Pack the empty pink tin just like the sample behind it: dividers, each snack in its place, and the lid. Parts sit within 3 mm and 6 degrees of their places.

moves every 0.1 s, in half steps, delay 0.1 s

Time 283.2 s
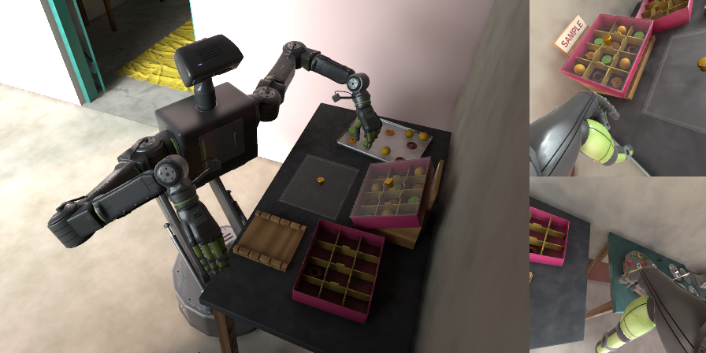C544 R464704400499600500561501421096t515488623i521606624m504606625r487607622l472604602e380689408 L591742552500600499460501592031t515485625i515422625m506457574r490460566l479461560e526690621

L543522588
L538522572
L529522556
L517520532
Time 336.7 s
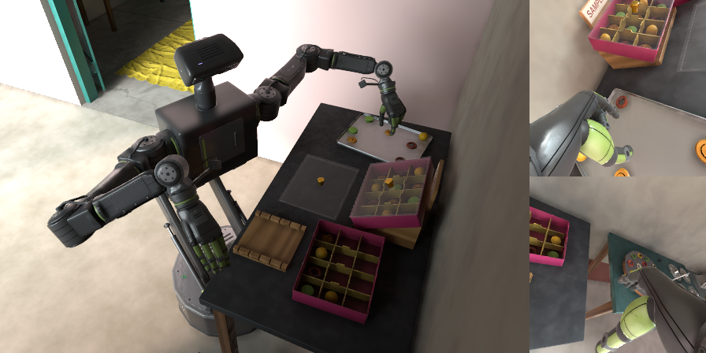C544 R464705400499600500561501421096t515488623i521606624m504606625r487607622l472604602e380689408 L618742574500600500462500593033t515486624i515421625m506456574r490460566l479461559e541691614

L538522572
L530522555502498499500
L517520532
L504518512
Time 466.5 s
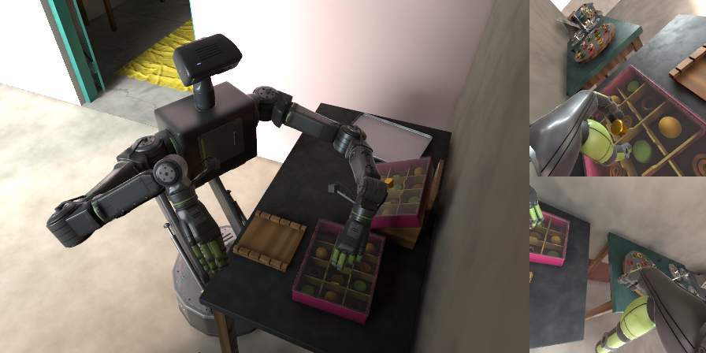C544 R463704400499600500561501421096t515488623i521606624m504606625r487607622l472604602e380689408 L552747421498600500550501586040t514482624i524427625m506427625r490460566l479461560e568712513

L502510499498500501500t501507500i500486500m500486500
L499522498494500505500t501518500i500482500m500482500
L499520508t500521500m500485500
L501514512t500522500i500493500
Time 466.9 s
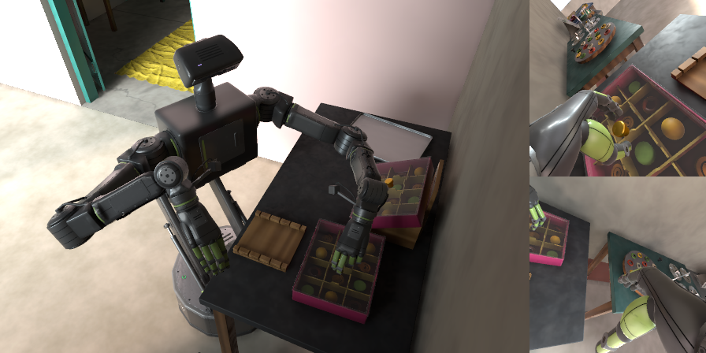C544 R464705399499600501561501421096t515488623i521606624m504606625r487607622l472604602e380689408 L552747420497600499550502586055t515482624i524412626m506412626r490460566l479461560e568713513

L505506509500500503500t501523499
L505500506t501520498
L502486506t501513498
L501468504t500503500
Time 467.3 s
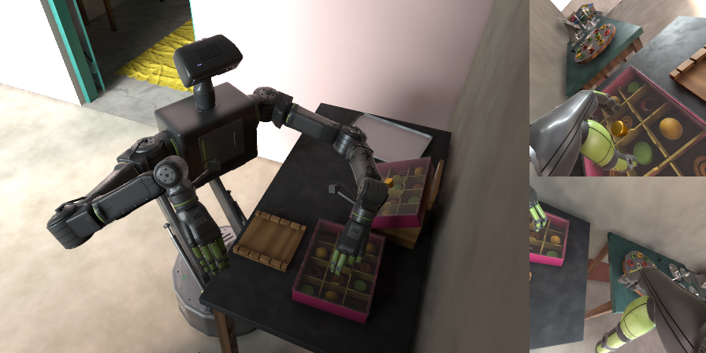C544 R464705399499600501561501421096t515488623i521606624m504606625r487607622l472604602e380689408 L552747421497600500550502586080t515503624i524408626m506408626r490460566l479461560e568713513

L499446506t500488502i499503500m500504500r500500499l500500499
L501430507t500476502i499508500m500508499r500500497l500500498
L508418517t500493501i500501500m500502500r501500500l500499500
L519414531i500497500m500496500r500500501l500500501e512456516
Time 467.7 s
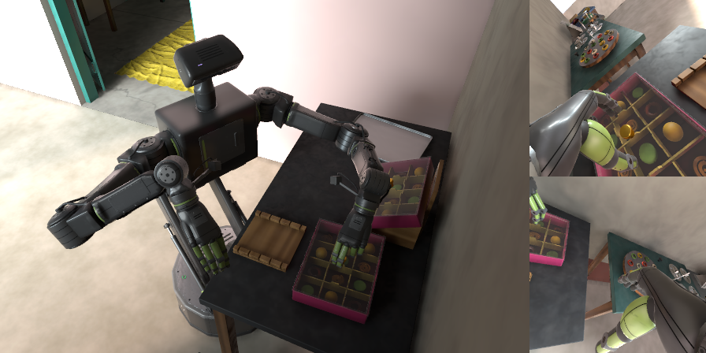C544 R464705400499600500561501421096t515488623i521606624m504606625r487607622l472604602e380689408 L553734422496600499550503586064t515492625i523413626m506413625r490460564l479461558e569706514

L524420540
L522430541t500503499
L517446535
L513464523
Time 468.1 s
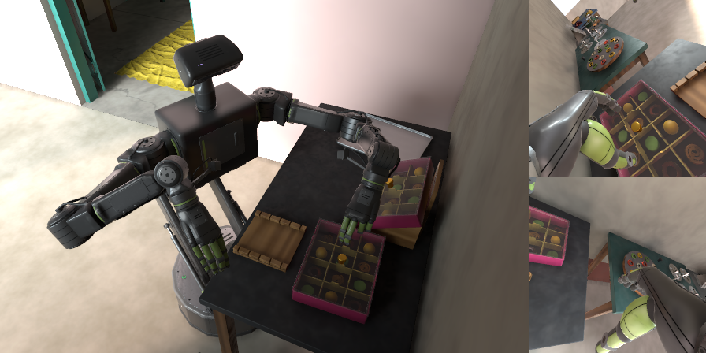C544 R464705400499600500561501421096t515488623i521606624m504606625r487607622l472604602e380689408 L558718430496600498550503586074t515498625i523409626m506408625r490460566l478461560e572699519

L507480512
hold
hold
hold
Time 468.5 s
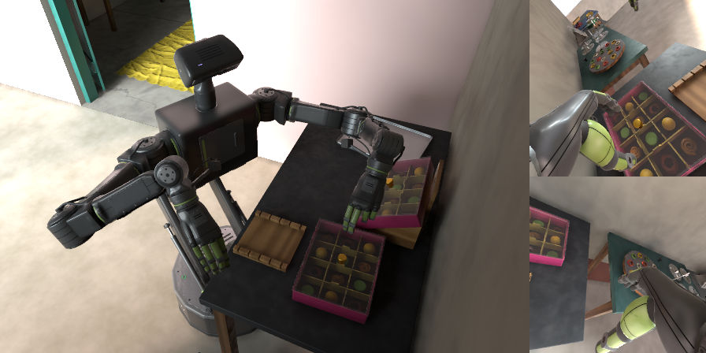C544 R464705400499600501561501421096t515488623i521606624m504606625r487607622l472604602e380689408 L559714432496600499550503586075t515498624i523409626m506408625r490460566l478461560e572698519

hold
hold
hold
hold
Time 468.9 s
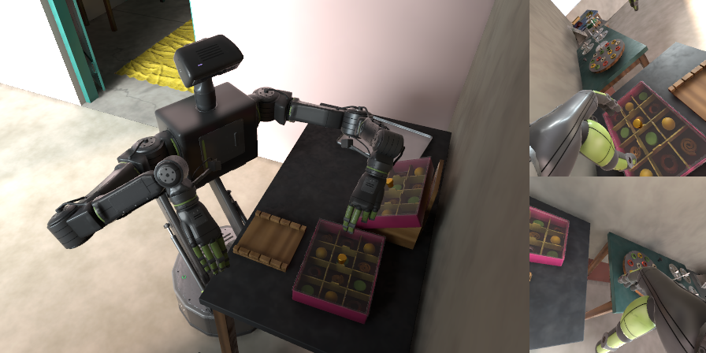C544 R464705400499600501561501421096t515488623i521606624m504606625r487607622l472604602e380689408 L559715432496600499550503586075t515498624i523409626m506408625r490460566l478461560e572698519

hold
hold
hold
hold
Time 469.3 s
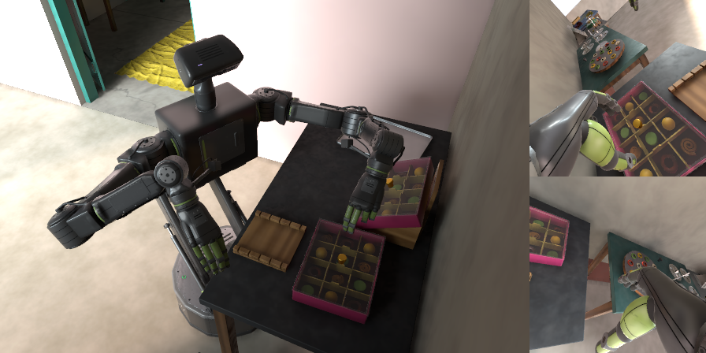C544 R464705400499600501561501421096t515488623i521606624m504606625r487607622l472604602e380689408 L559715432496600499550503586075t515498624i523409626m506408625r490460566l478461560e572698519

done
